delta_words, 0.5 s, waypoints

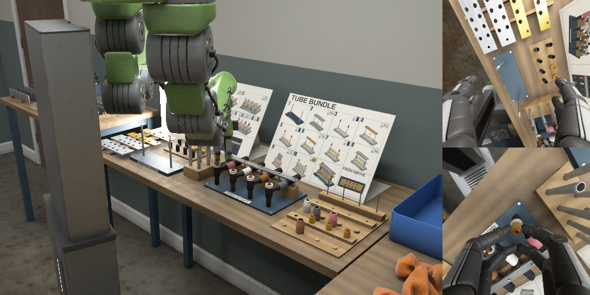R 1 576 1405, 0 100 0, -9 0 100, 13, tips 18 -14 146, 18 15 146, -18 7 143, -18 -6 143. L -257 460 1661, 0 100 0, 92 0 40, 126, tips 18 74 147, 18 -74 147, -18 -74 147, -18 74 147. Base. Camera 1529, 0 35 93, 100 0 0

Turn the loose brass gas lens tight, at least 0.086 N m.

R left 5 near 15 cw 50 close 2t500500500i500500499m500500500r500501500 L right 0 B500500500
